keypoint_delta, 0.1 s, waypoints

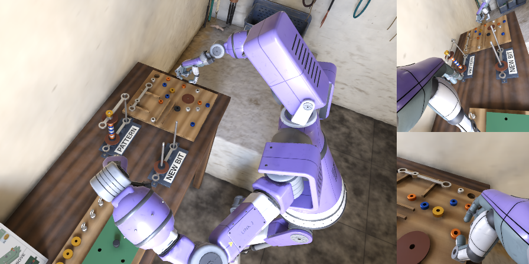R 86 1117 1161, -14 93 -35, -93 0 37, 17, tips 17 24 106, 17 69 107, 6 44 74, -10 40 66. L -107 890 484, 0 100 0, 15 0 -99, 96, tips 15 12 123, 21 -106 124, 4 -106 125, -13 -107 122. Base. Camera 1156, 10 78 61, 99 -13 0

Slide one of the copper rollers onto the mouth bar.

R501503504496500502504500499i500499501m500500499r500500499 L499500500502499501500499500 B500500500
